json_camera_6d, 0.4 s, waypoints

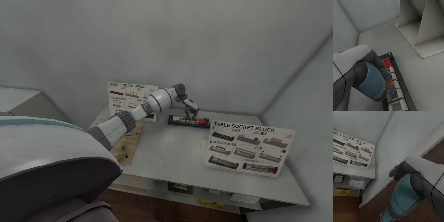R 466 300 -104, 0 72 70, 56 -58 59, 119, tips 21 -14 152, 30 130 154, 6 130 154. L 196 54 891, -1 86 51, -99 -6 8, 1, tips 22 -43 153, 24 -73 155, 9 -56 79. Base. Head 34 44. Camera 731, 0 -72 -70
{"right": {"position": [0.466, 0.300, -0.104], "rotation": [-0.826, -0.392, 0.405, 0.564, -0.575, 0.593], "gripper": 0.119, "thumb": [0.021, -0.014, 0.152], "index": [0.030, 0.130, 0.154], "middle": [0.006, 0.130, 0.154]}, "left": {"position": [0.196, 0.054, 0.891], "rotation": [-0.103, 0.506, -0.857, -0.995, -0.060, 0.084], "gripper": 0.001, "thumb": [0.022, -0.043, 0.153], "index": [0.024, -0.073, 0.155], "middle": [0.009, -0.056, 0.079]}, "base": [0.000, 0.000, 0.000], "head": [0.598, 0.772]}

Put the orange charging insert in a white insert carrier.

{"right": {"position": [0.466, 0.300, -0.104], "rotation": [-0.826, -0.392, 0.405, 0.563, -0.575, 0.593], "gripper": 0.119, "thumb": [0.021, -0.014, 0.152], "index": [0.030, 0.130, 0.154], "middle": [0.006, 0.130, 0.155]}, "left": {"position": [0.195, 0.054, 0.891], "rotation": [-0.096, 0.500, -0.861, -0.995, -0.055, 0.079], "gripper": 0.004, "thumb": [0.023, -0.041, 0.153], "index": [0.024, -0.074, 0.155], "middle": [0.009, -0.056, 0.079]}, "base": [0.000, 0.000, 0.000], "head": [0.597, 0.772]}
